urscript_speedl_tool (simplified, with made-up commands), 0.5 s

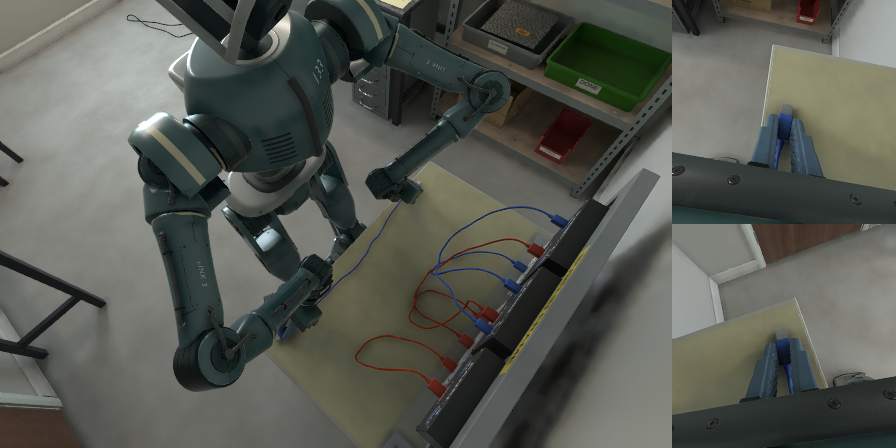R -206 927 207, -46 78 -42, -67 1 75, 15. L 144 927 608, 48 76 44, 69 -1 -73, 15. Base. Camera 945, -7 88 47, 100 8 0

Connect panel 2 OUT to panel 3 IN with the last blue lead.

right: speedl(in_tool([0.027, -0.003, -0.044, 0.12, 0.00, -0.16]), a=5)
right: rq_move(240)
left: speedl(in_tool([0.032, 0.004, -0.049, -0.13, 0.00, 0.15]), a=5)
left: rq_move(240)
set_base([0.000, 0.000, 0.000])
